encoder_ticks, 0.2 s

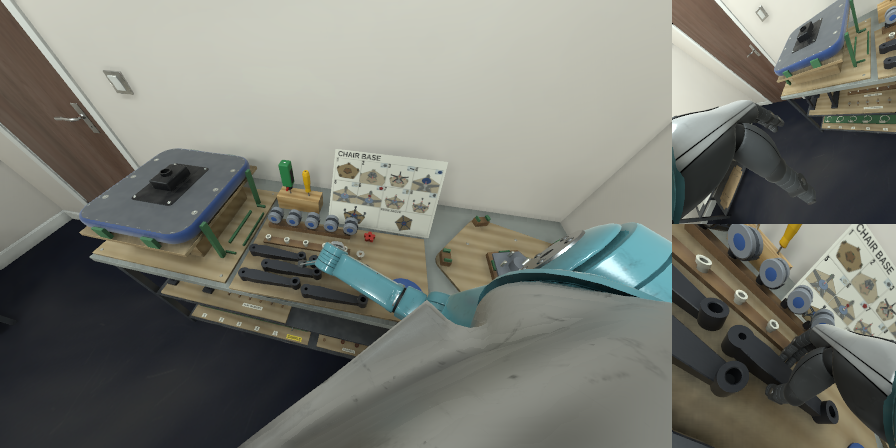R joints 10 13 -21 85 -20 -74 71, 447 -277 39, 0 0 -100, 69 -72 0, 39, tips 15 21 124, 21 72 125, 4 77 125. L joints -8 54 30 129 58 -88 17, 366 422 349, 0 0 -100, -100 0 0, 96, tips 15 12 123, 21 -106 124, 4 -106 125. Torso joints 444. Base. Head -34 48. Camera 96 -44 719, 55 -37 -74, -56 -83 0
2160,2193,1809,3016,1819,1210,2860,39,15,21,124,21,72,125,4,77,125,1957,2664,2392,3521,2704,1041,2238,96,15,12,123,21,-106,124,4,-106,125,444,0,0,2048,1660,2594

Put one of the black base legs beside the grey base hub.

2161,2193,1808,3015,1820,1211,2862,42,15,18,125,21,76,126,4,76,125,1957,2664,2392,3521,2704,1042,2238,96,15,12,123,21,-106,124,4,-106,125,444,0,0,2048,1661,2594
